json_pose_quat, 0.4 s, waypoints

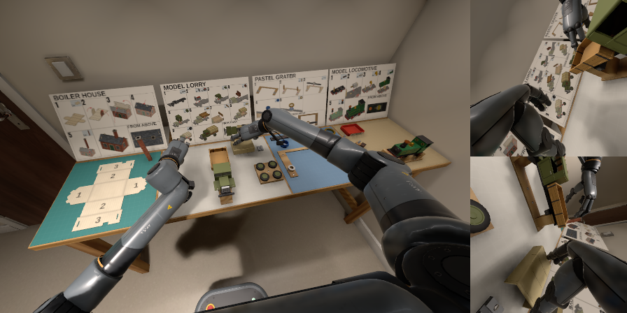R 723 -155 61, 58 6 -81, -10 99 0, 94, tips 17 -9 123, 28 100 125, 6 102 125, -13 40 66. L 620 141 109, 57 29 -77, -79 44 -42, 73, tips 17 -2 123, 28 -92 125, 6 -92 125, -13 -40 67. Base. Camera 129 -12 608, 67 -11 -74, -16 -99 0
{"right": {"position": [0.723, -0.155, 0.061], "rotation": [0.304, -0.050, 0.951, 0.016], "gripper": 0.094, "thumb": [0.017, -0.009, 0.123], "index": [0.028, 0.100, 0.125], "middle": [0.006, 0.102, 0.125], "ring": [-0.013, 0.040, 0.066]}, "left": {"position": [0.620, 0.141, 0.109], "rotation": [0.337, -0.528, 0.778, -0.041], "gripper": 0.073, "thumb": [0.017, -0.002, 0.123], "index": [0.028, -0.092, 0.125], "middle": [0.006, -0.092, 0.125], "ring": [-0.013, -0.040, 0.067]}, "base": [0.000, 0.000, 0.000]}

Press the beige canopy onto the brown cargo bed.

{"right": {"position": [0.723, -0.154, 0.062], "rotation": [0.285, 0.058, 0.957, -0.002], "index": [0.028, 0.102, 0.125], "middle": [0.006, 0.103, 0.125]}, "left": {"gripper": 0.074, "thumb": [0.017, -0.001, 0.123], "middle": [0.006, -0.091, 0.125]}}
